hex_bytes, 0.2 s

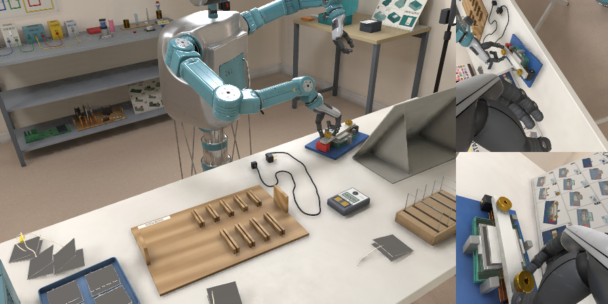R 332 711 1335, 0 100 0, 100 0 -4, 17, tips 15 25 124, 17 69 125, 6 44 69. L 499 514 1741, 67 73 -7, 48 -36 80, 22, tips 15 -28 124, 24 -65 125, 7 -66 125. Base. Camera 785, -3 50 87, 100 6 0

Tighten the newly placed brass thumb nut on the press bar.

8017FF80E800800800E7F7748508008827B6800800800800800800800800800800C5E800800800800800800800800800800800800
